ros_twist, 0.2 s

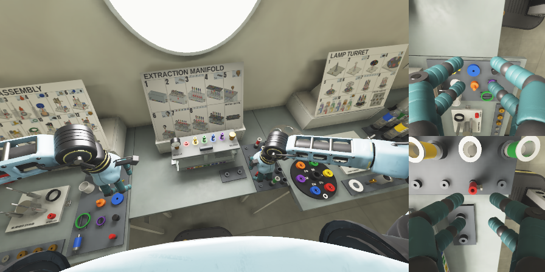R 359 -256 78, 0 0 -100, -100 -9 0, 30, tips 19 -23 131, 19 23 131, -19 23 131, -19 -24 131. L 317 243 220, 0 0 -100, -99 -12 0, 32, tips 19 24 131, 19 -24 131, -19 -24 131, -19 23 131. Base. Head -5 55. Camera 125 -7 717, 57 -5 -82, -9 -100 0

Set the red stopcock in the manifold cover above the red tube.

right_twist: {linear: {x: 0.004, y: -0.001, z: -0.002}, angular: {x: 0.00, y: 0.00, z: 0.00}}
right_gripper: {position: 0.031}
right_thumb: {thumb_x: 0.000, thumb_y: 0.000, thumb_z: 0.000}
right_index: {index_x: 0.000, index_y: 0.000, index_z: 0.000}
right_middle: {middle_x: 0.000, middle_y: 0.000, middle_z: 0.000}
right_ring: {ring_x: 0.000, ring_y: 0.000, ring_z: 0.000}
left_twist: {linear: {x: 0.000, y: 0.000, z: 0.000}, angular: {x: 0.00, y: 0.00, z: 0.00}}
left_gripper: {position: 0.032}
left_thumb: {thumb_x: 0.000, thumb_y: 0.000, thumb_z: 0.000}
left_index: {index_x: 0.000, index_y: 0.000, index_z: 0.000}
left_middle: {middle_x: 0.000, middle_y: 0.000, middle_z: 0.000}
left_ring: {ring_x: 0.000, ring_y: 0.000, ring_z: 0.000}
cmd_vel: {linear: {x: 0.000, y: 0.000}, angular: {z: 0.00}}
head: {pan: 0.00, tilt: 0.00}
